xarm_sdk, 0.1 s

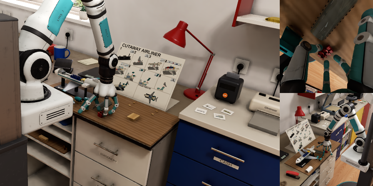R 468 21 38, 0 0 -100, -4 -100 0, 45, tips 0 -30 146, 113 -37 129, 18 24 146, -17 25 146, -113 -37 129. Base. Camera -449 -786 661, 77 51 -39, 60 -79 13
arm.set_servo_cartesian([468.1, 21.4, 37.6, -180.0, 0.0, -2.5])
arm.set_gripper_position(240)
arm.move_thumb(0.0, -30.4, 146.3)
arm.move_index(112.8, -36.8, 129.2)
arm.move_middle(18.0, 24.3, 146.5)
arm.move_ring(-17.5, 24.7, 146.3)
arm.move_little(-113.2, -36.8, 128.7)
base.move(0.0, 0.0, 0.0)

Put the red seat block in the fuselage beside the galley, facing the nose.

arm.set_servo_cartesian([467.4, 20.9, 34.4, -180.0, 0.0, -2.6])
arm.set_gripper_position(241)
arm.move_thumb(0.0, -30.5, 146.3)
arm.move_index(112.7, -36.6, 129.4)
arm.move_middle(18.2, 24.4, 146.4)
arm.move_ring(-17.5, 24.9, 146.2)
arm.move_little(-113.5, -36.6, 128.1)
base.move(0.0, -0.1, 0.0)
